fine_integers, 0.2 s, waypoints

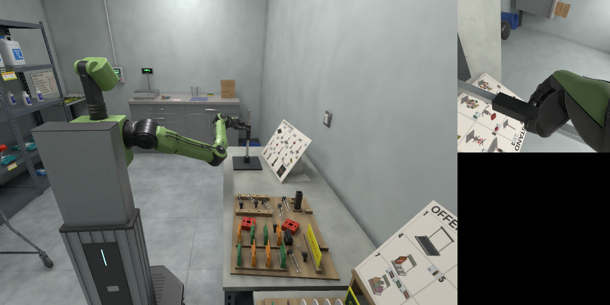R 527 -674 1106, -6 -94 -34, 100 -6 -2, 20, tips 14 27 124, 23 62 126, 6 62 125, -10 43 56. Base. Camera -866 -436 1579, 91 -8 -42, -8 -100 1
52675,-67362,110581,15055,14365,-10729,2026,1412,2716,12386,2296,6247,12559,577,6238,12547,-1025,4299,5611,0,0,0

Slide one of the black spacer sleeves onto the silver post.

52614,-67316,108161,15066,14295,-10776,545,1690,5196,11511,2191,4912,12125,516,5123,12102,-1024,4306,5613,1,0,-2
